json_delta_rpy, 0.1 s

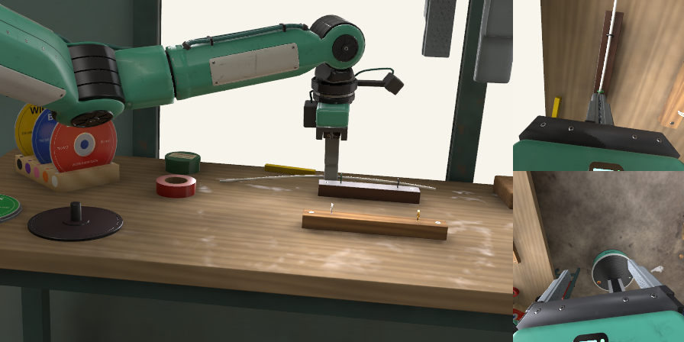R 570 97 1107, 0 0 -100, 0 -100 0, 110. L 593 700 839, 7 11 -99, -18 -98 -12, 2. Camera 393 -407 1164, 7 96 -28, 100 -6 5

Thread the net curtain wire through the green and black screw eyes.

{"left": {"grip": 0.12}}
